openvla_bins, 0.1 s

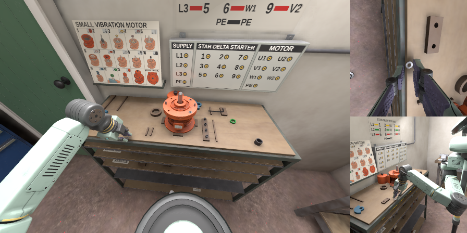R -237 97 555, 7 44 90, 10 -90 43, 18. Base. Head 9 43. Camera 493, 0 -73 -68

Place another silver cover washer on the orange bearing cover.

128 128 128 128 127 129 38 128 128 128 128 128
